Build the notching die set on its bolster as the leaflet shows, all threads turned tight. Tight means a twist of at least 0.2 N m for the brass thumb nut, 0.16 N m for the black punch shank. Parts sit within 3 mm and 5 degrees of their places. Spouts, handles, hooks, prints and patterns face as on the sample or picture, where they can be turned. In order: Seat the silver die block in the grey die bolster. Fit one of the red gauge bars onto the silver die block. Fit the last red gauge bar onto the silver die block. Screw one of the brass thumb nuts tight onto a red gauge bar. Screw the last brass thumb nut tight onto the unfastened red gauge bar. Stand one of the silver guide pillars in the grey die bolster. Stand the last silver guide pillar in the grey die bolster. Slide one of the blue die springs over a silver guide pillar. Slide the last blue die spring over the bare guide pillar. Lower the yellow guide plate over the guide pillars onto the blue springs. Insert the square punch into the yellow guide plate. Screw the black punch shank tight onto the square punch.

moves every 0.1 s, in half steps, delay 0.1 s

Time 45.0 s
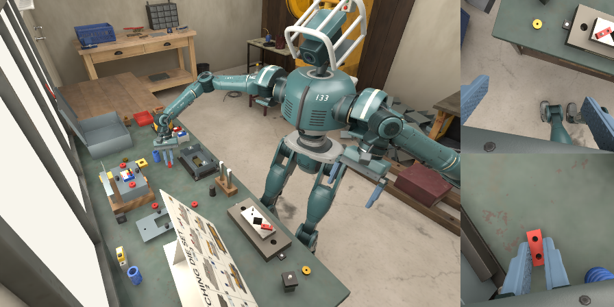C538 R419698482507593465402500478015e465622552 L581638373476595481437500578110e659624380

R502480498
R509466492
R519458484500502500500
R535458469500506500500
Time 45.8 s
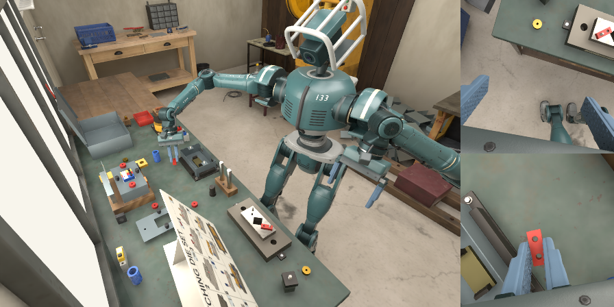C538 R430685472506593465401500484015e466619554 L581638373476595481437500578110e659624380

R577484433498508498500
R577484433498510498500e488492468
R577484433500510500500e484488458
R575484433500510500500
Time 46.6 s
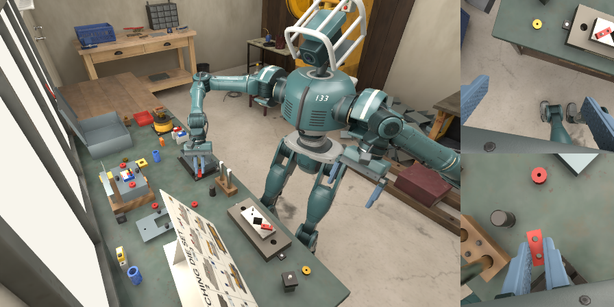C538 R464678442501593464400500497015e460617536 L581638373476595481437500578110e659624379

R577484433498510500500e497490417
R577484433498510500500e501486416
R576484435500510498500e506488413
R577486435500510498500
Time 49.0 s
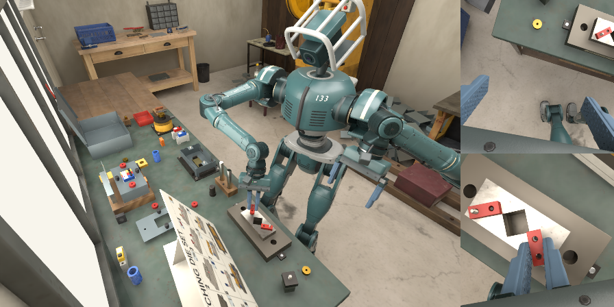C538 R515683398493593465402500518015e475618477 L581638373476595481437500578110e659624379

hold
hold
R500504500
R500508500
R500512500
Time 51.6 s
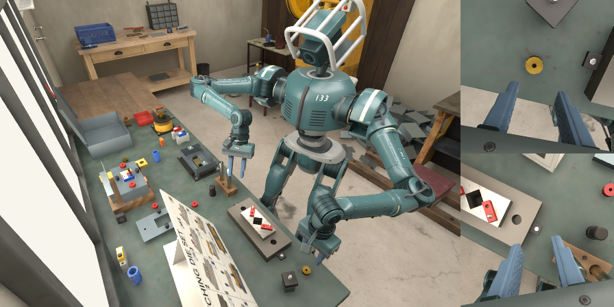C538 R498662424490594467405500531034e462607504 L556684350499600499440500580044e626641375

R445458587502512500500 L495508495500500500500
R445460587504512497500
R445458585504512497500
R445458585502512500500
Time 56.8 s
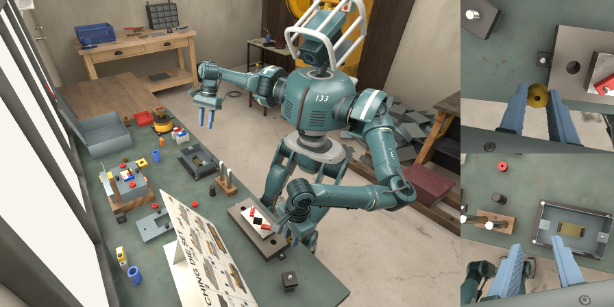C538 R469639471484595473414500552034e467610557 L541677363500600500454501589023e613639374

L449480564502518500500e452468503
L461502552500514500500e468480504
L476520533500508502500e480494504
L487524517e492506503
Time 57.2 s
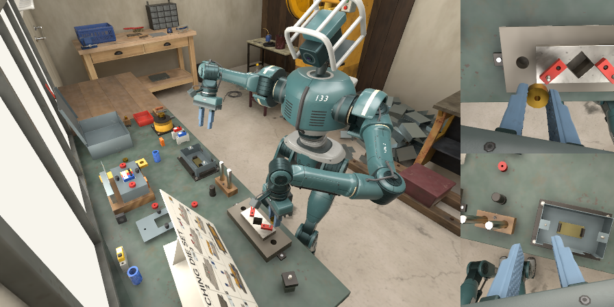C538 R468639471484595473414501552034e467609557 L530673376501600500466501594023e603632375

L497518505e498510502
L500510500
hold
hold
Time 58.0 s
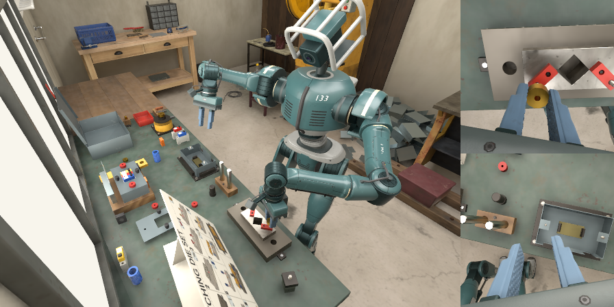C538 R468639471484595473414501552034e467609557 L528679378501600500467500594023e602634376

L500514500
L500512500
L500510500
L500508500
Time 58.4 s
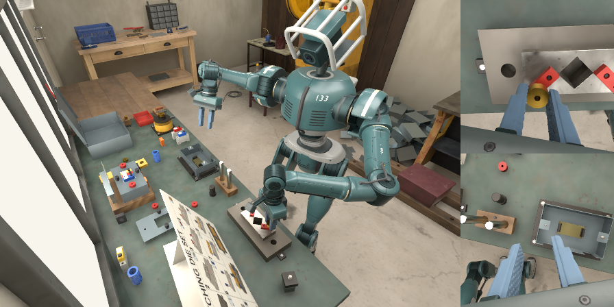C538 R469639471484595473414501552034e467609557 L528682378502600500467501594023e602635376

L500506500
hold
hold
L500502500500542500500
L500502500502584500500
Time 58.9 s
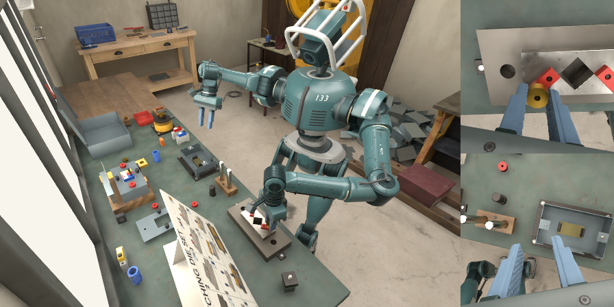C538 R469639471484595473414501552034e467609557 L528682378502600500467501594023e602635376

L500502500502598500500
L500502500502598500500
L500502500502598500500
L500502500504598499500
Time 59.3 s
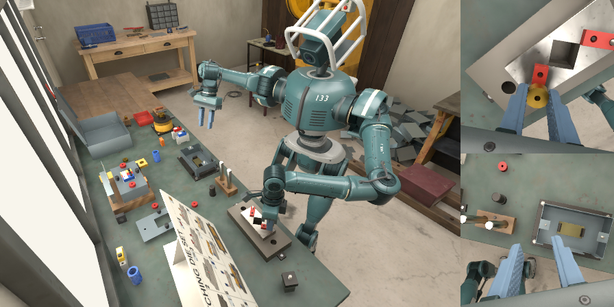C538 R469639471484595473414501552034e467609557 L528682378502600499534500594023e602633376

L500502500504598499500
L500502500504598499500
L500502500504598499500
L500502500504600499500
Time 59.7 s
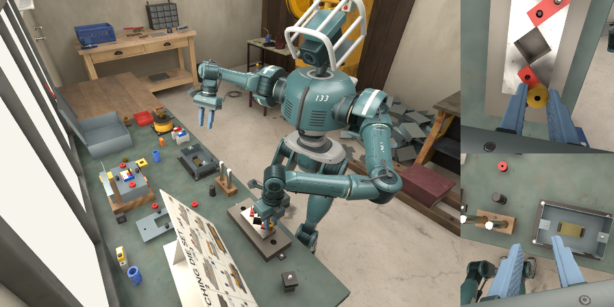C538 R469639471484595473414501552034e467609557 L528682378501600499589499546023e602631375

L500502500502598500500
L500502502502598500500
L500502502502598500500
L500502502504598499500
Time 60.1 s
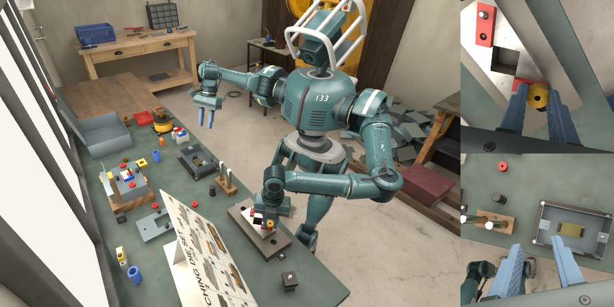C538 R468639471484595473414501552034e467609557 L528682378501600499596499473023e602630375

L502502502504598499500
L502502502502600500500
L502502502502598500500
L502502500504590499500
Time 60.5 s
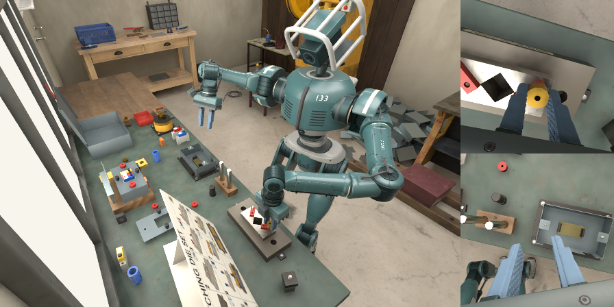C538 R468639471484595473414501552034e467609557 L528682378501600499552499414023e602628375

L502502500502558500500
hold
hold
hold
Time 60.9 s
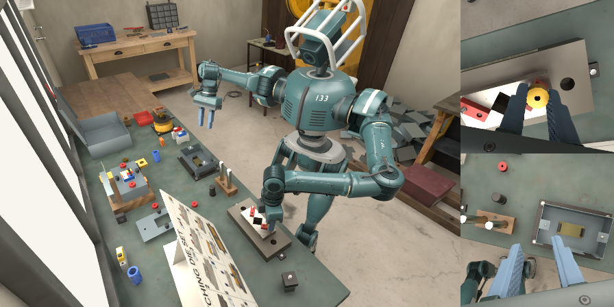C538 R468639471484595473414501552034e467609557 L528682378501600500510500401023e602627375

L502502500502492498511
L502502500500478498500
L500500500498442500500
L500498500498408500500
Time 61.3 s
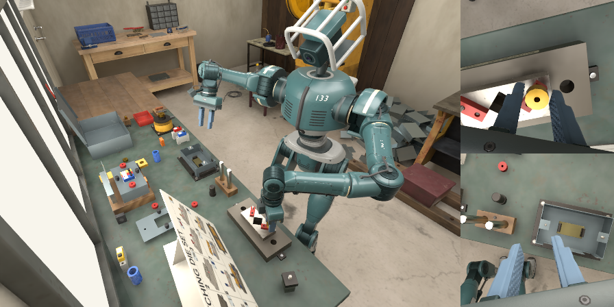C538 R469639471484595473414501552034e467609557 L528683378502600500518499402034e601628375

L500498500498394500500
L500500498498392500500
L500500500500392500500
L500500500500392500500
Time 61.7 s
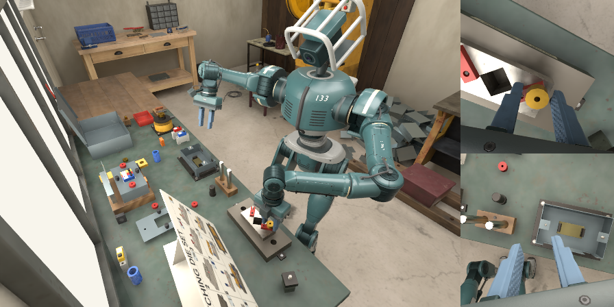C538 R469639471484595473414501552034e467609557 L528682378502600500580498440034e602629375

L500500500498392498500
L500500500498392498500
L498500500498392500500
L500500500498392500500
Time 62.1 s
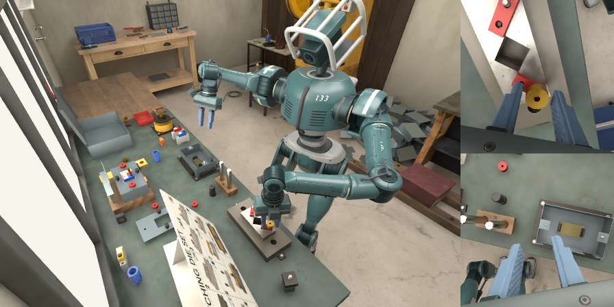C538 R469639471484595473414501552034e467609557 L528683378502600500598498518034e602630375

L500500500498392498500
L500500500498392498500
L500500500498392500500
L500500500498392500500
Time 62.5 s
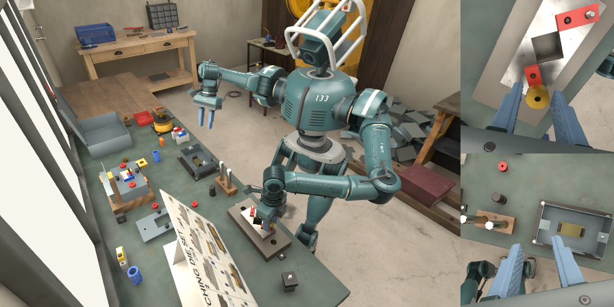C538 R469639471484595473414501552034e467609557 L528683378502600500553499585034e601632375

L500500500498392498500
L500500502498392498500
L500500500498392500500
L500500500498392500500
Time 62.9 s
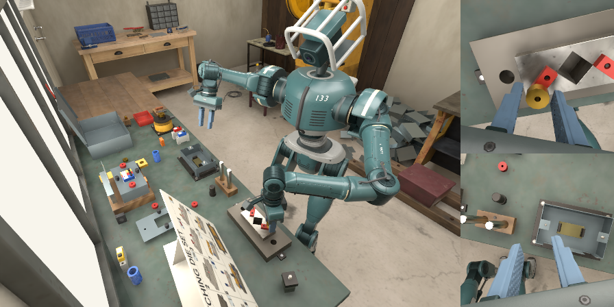C538 R468639471484595473414501552034e467609557 L528683378502600500474501597034e601634376

L500500500498392498500
L498500500498390498500e497518507
L500500500498392500500
L502500500498392500500
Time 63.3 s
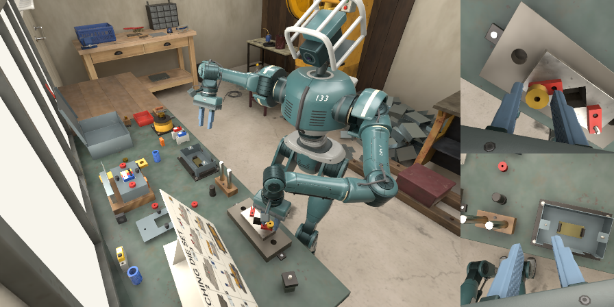C538 R468639471484595473414501552034e467609557 L528682378502600500411502546034e601637377

L500500498498392500500
L500500500500392498500
L500500500500392498500
L500500500498390498500
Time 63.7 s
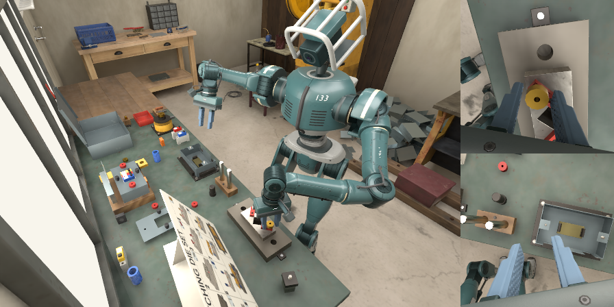C538 R469639471484595473414501552034e467609557 L528683378502600500406502467034e601640378

L500500500498392498500
L500500500498400500500
L500500500498438500500
L500500500500478500500
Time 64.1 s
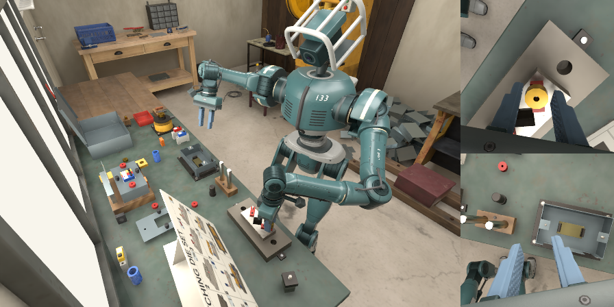C538 R468639471484595473414501552034e467609557 L528682378502600500459501409034e600643379

hold
hold
L500500500500508500466
L500500500500522500500
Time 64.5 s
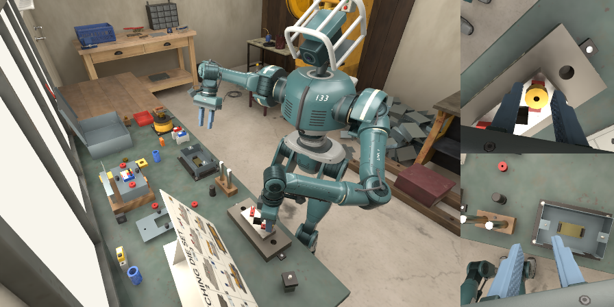C538 R469639471484595473414501552034e467609557 L528682378502600500468501405034e600644379

L500500500500556500500
L500500500500590500500
L500500500502604500500
L500500500502606502500
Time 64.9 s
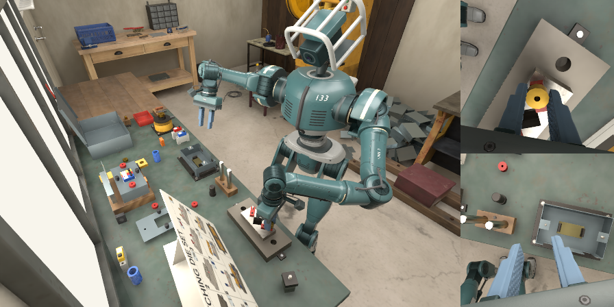C538 R469639471484595473414501552034e467609557 L528683378502600500433501426025e600642378

L500500500502608502500
L500500500502608500500
L500500500502608500500
L500500500502608500500
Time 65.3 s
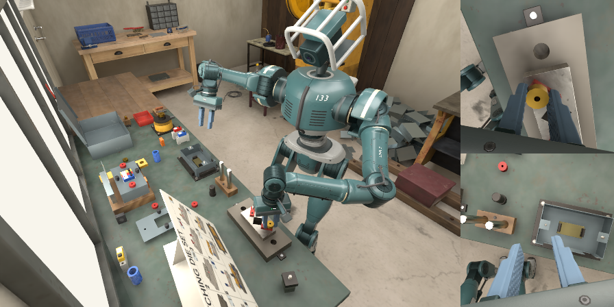C538 R469639471484595473414501552034e467609557 L528683378502600500400502498025e601639377

L500500500502608500500
L500500500502608500500
L500500500502608500500
L500500500502608502500
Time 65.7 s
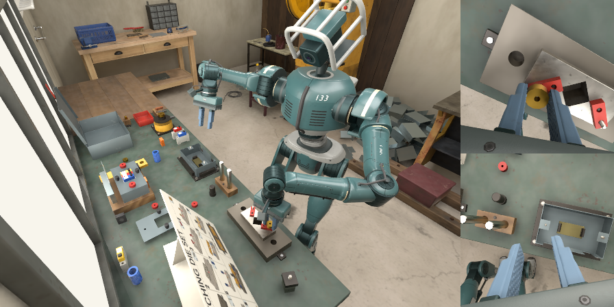C538 R469639471484595473414501552034e467609557 L528683378502600500431502572025e601636376

L500500500502606502500
L500500500502608500500
L500500500504608499500
L500500500504608499500
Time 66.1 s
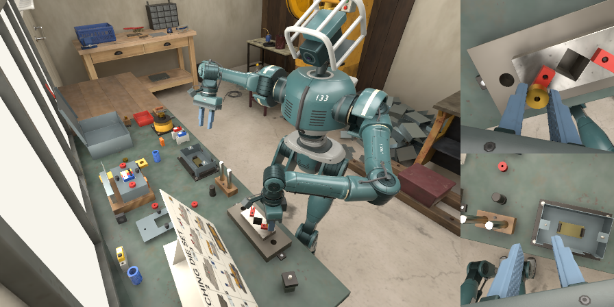C538 R469639471484595473414501552034e467609557 L528683378502600499505501600025e601633376

L500500500502608502500
L500500500504608501500
L500500500504608499500
L500502500502606500500
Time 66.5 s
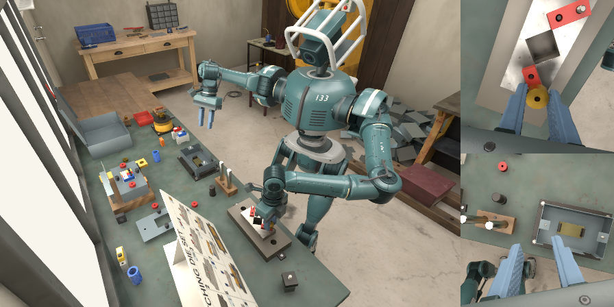C538 R469639471484595473414501552034e467609557 L528683378501600500576499564025e602631375

L502502500502608500500
L502500500504608499500
L500502500504608499500
L500502500502606500500
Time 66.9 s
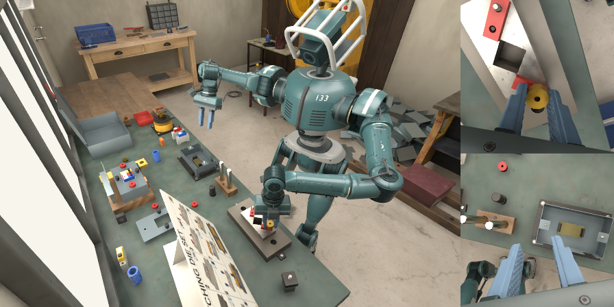C538 R468639471484595473414501552034e467609557 L528683378501600500599499488025e602629375

L500502500500606500500
L500502500502608500500
L500502500502610500500
L500502500502600500500
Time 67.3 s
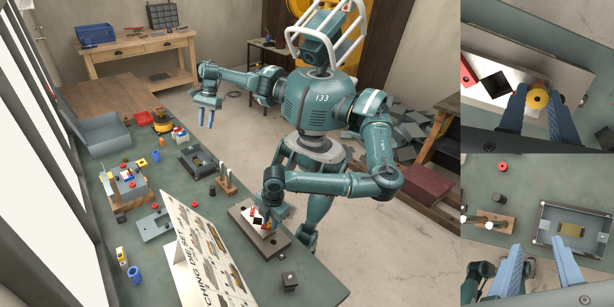C538 R469639471484595473414501552034e467609557 L528683378502600500560499420025e602628375

L500502500502562500500
hold
L500500500500504500500
hold
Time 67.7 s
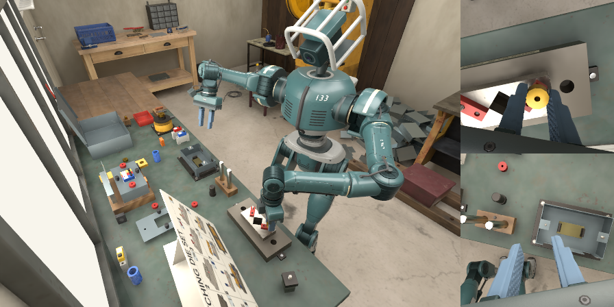C538 R469639471484595473414501552034e467609557 L528683378502600500516499401024e601627375

L500500500500498502510
L500500500500492502500
L500500500500478500500
L500500500500444498500
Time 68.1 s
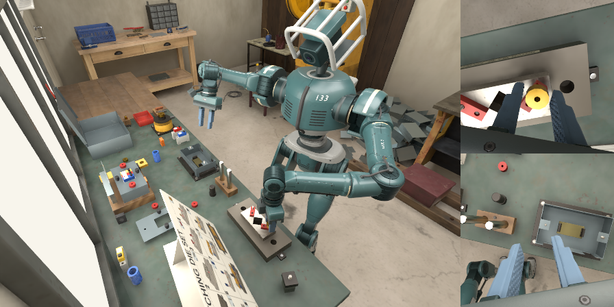C538 R469639471484595473414501552034e467609557 L528683378502600500517500402034e602627374

L500500500498410498500
L500500500498396500500
L500500500498394500500
L500500500498392498500
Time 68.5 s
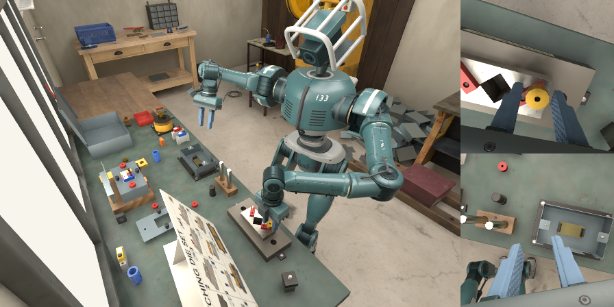C538 R468639471484595473414501552034e467609557 L528683378502600500569499428034e602628375

L500500500498392498500
L500500500498392500500
L500500500498394500500
L500500500498392500500
